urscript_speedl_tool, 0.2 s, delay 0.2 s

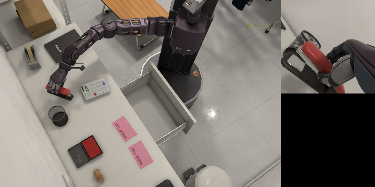R -346 1299 605, -26 87 -42, -36 -49 -79, 25, tips 14 20 104, 18 57 105, 3 58 105, -11 57 102, -24 54 92. Camera 2203, 5 91 42, 100 -6 0

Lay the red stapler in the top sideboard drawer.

speedl(in_tool([0.221, -0.044, -0.062, 0.03, 0.20, -0.44]), a=5)
rq_move(220)
set_thumb([-0.007, 0.000, 0.000])
set_index([0.000, 0.000, 0.000])
set_middle([0.000, 0.000, 0.000])
set_ring([0.000, 0.000, 0.000])
set_little([0.000, 0.000, 0.000])
